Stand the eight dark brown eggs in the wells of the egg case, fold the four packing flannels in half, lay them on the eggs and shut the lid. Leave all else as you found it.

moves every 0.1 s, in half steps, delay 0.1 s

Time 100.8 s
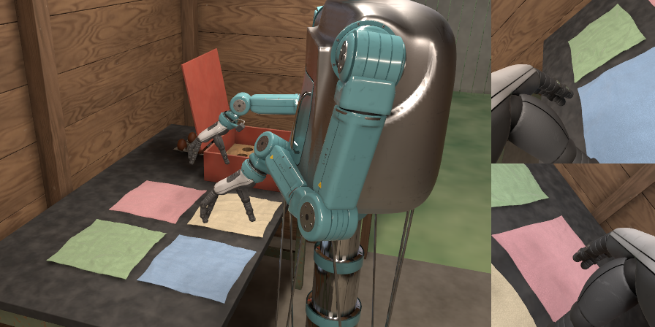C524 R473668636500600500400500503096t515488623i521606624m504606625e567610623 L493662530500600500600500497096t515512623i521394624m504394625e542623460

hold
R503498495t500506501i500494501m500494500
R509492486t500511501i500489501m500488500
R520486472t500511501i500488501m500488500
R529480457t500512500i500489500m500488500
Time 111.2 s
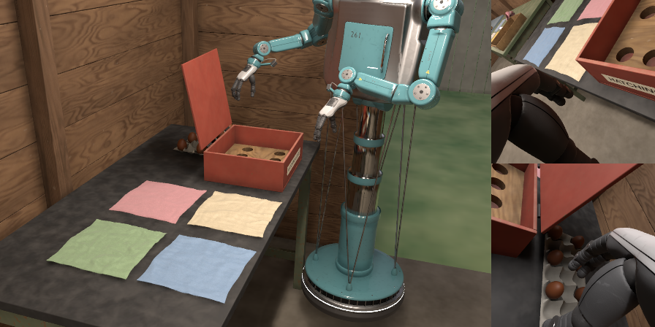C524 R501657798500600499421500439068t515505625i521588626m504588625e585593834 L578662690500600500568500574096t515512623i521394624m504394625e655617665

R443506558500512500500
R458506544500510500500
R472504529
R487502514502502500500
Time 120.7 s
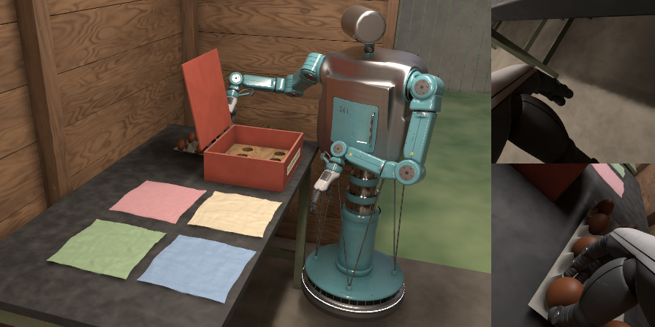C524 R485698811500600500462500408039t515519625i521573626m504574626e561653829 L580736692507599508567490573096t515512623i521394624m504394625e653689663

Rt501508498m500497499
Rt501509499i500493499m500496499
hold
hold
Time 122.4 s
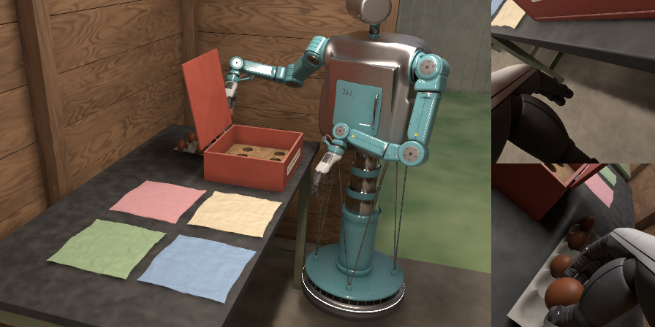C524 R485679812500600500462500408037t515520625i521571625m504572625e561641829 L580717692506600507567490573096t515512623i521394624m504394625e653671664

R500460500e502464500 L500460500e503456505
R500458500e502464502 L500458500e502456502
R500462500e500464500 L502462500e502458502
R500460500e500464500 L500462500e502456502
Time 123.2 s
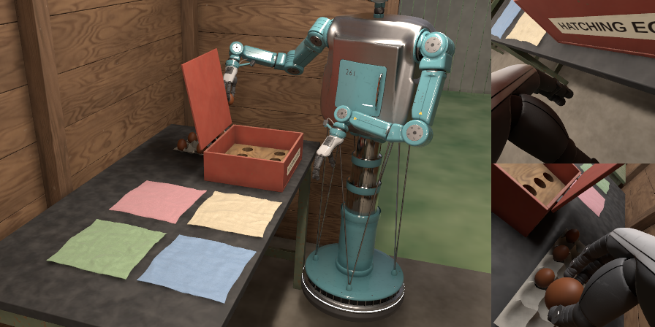C524 R485661812500600500462500408037t515520625i521571625m504572625e560625829 L580699692506600507567490573096t515512623i521394624m504394625e654652665

R500468500e500466498 L500468500e504456503
R500480500e501474496 L500480500e502466502
Re501490496 L502492500500500498500e502484502
hold
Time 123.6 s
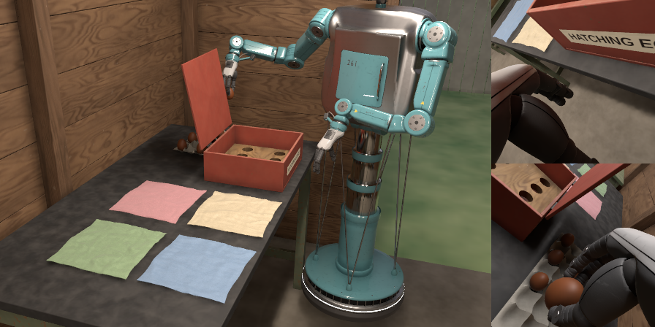C524 R485656812500600500462500408037t515520625i521571625m504572625e560618828 L580694692507600507567490573096t515512623i521394624m504394625e655644666

hold
hold
hold
R508500489500502500500
R519502479
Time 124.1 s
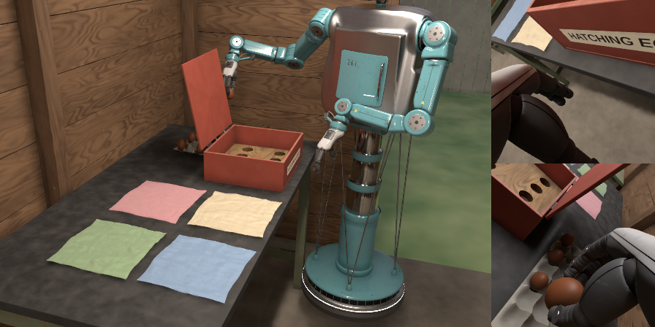C524 R485656812500600500462500408037t515520625i521571625m504572625e560618828 L580694692507599508567490573096t515512623i521394624m504394625e655643666

R536508465500504500500t500511498
R549512451500506500500
R557514442500506500500
R560514439498506500500
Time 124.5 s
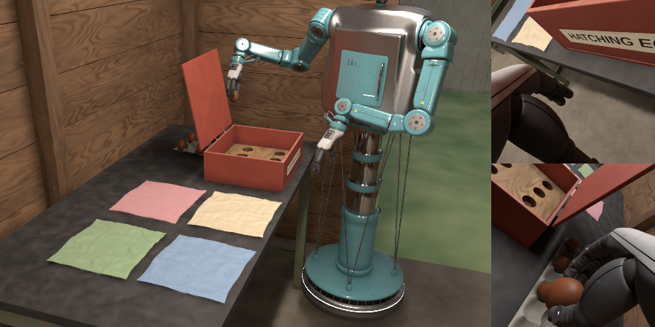C524 R492658804500600500459500409037t515519625i521571625m504572625e568623827 L580694692507599508567490573096t515512623i521394624m504394625e655643666

R562514437498506500500
R560514437500506500500
R553514433500508500500
R544512427498510500500
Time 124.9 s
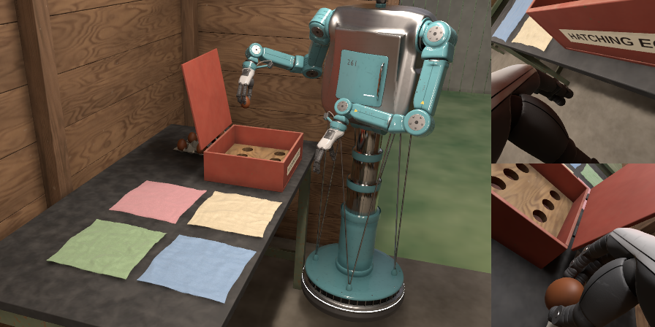C524 R505661791500600500455500411037t515519625i521571625m504572625e581628823 L580694692507599508567490573096t515512623i521394624m504394625e655643666

R529510420498512500500
R520508416500514500500e512530462
R514508413500514500500e505532454
R514508413498516500500e503528456
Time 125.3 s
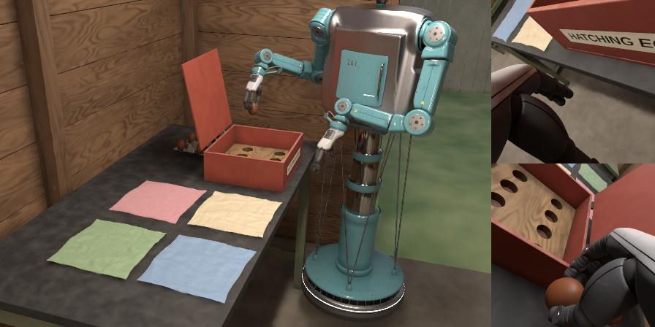C524 R512663774500600500447500415037t515519625i521571625m504572625e588633816 L580694692507599508567490573096t515512623i521394624m504394625e655643666

R512506413498518500500e497518473
R512506413500520500500e492518472
R510508412500524500500e488518469
R510510414498526500500e485518466
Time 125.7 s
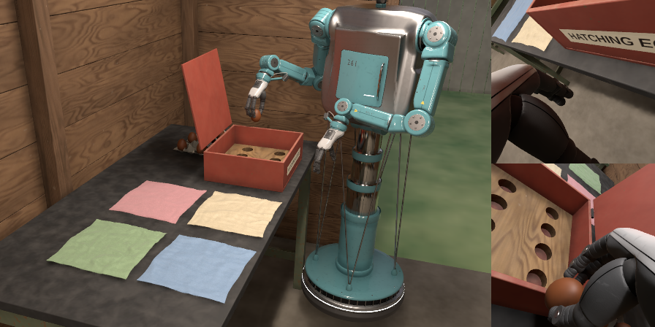C524 R515665755500600500436500423037t515519625i521571625m504572625e588638809 L580694692507599508567490573096t515512623i521394624m504394625e655643666

R511512419498526500500e484518468
R516516426500528500500e486516469
R527524440500530500500e503510476
R537534459500532500500e523504486
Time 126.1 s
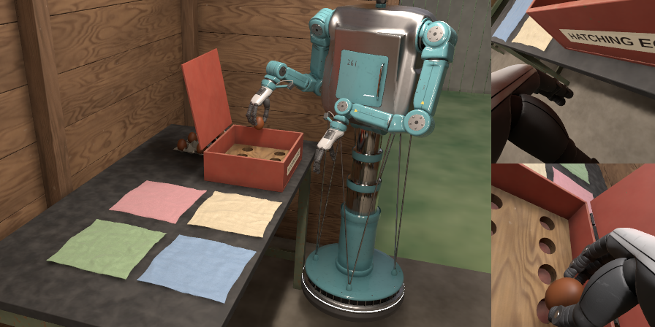C524 R518668738500600500422500437037t515519625i521571625m504572625e584642801 L580694692507599508567490573096t515512623i521394624m504394625e655643666

R547544473500534500500e536500493
R549548480500534502500e541496498
R550548488500532500500e536494501
R549544492498528500500e528494504
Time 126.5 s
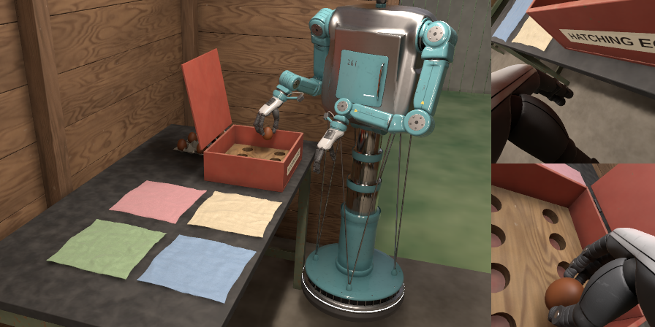C524 R527676731500600500409500458037t515519625i521571625m504572625e591643799 L580694692507599508567490573096t515512623i521394624m504394625e655643666

R543540499500524500500e521492508
R536532503500518500500e514492511
R527522506500512500500e508494512
R517514506500508500500t500508499i500495499e502496511
